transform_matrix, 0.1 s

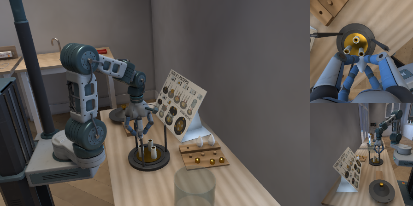R 363 54 156, 0 0 -100, -100 -3 0, 25, tips 0 -21 157, 22 0 157, 0 23 157, -21 0 157. Base. Camera 307 -974 785, 12 90 -43, 99 -15 -5
matrix: 0.029 -1.000 -0.003 0.363 -1.000 -0.029 0.000 0.054 0.000 0.002 -1.000 0.156; gripper: 0.025; thumb: 0.000 -0.021 0.157; index: 0.022 0.000 0.157; middle: 0.000 0.023 0.157; ring: -0.021 0.000 0.157
base: 0.000 0.000 0.000

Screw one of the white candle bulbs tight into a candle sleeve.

matrix: 0.031 -1.000 -0.001 0.363 -1.000 -0.031 0.001 0.054 -0.001 0.001 -1.000 0.155; gripper: 0.010; thumb: 0.000 -0.014 0.154; index: 0.011 0.000 0.152; middle: 0.000 0.013 0.153; ring: -0.010 0.000 0.152
